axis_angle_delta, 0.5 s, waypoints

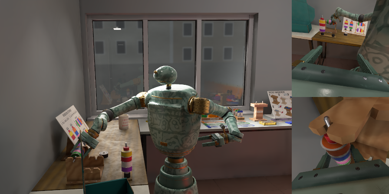R 732 -167 937, 74 -6 -67, -54 54 -64, 59. L 148 285 943, 62 -77 -15, -78 -63 -4, 110. Base. Camera 1376 880 1419, -75 -64 -14, -65 76 -2

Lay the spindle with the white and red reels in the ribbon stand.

right position: 0.0 -0.1 -0.1; rotation: -0.39 0.89 -0.24 0.1; gripper: 7.2
left position: 0.0 0.0 0.0
base: 0.0 0.0 0.0
